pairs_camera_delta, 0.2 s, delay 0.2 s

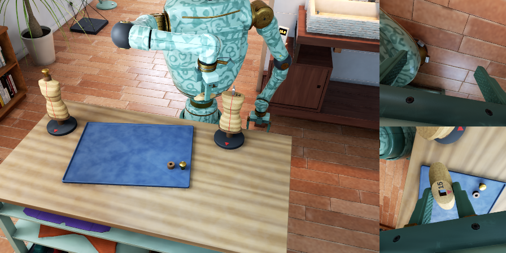R 57 -123 1329, -3 71 71, 35 67 -65, 33. L 411 17 2137, 0 76 65, 98 14 -16, 110. Base. Camera 1862, 0 -76 -65

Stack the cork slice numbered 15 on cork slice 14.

R: position x=+42 y=-52 z=-8 rotation rx=-0.1 ry=+21.6 rz=+18.5 grip=-6 | L: position x=+0 y=+0 z=+0 | base forward=+0 left=+0 turn_left=+0.0
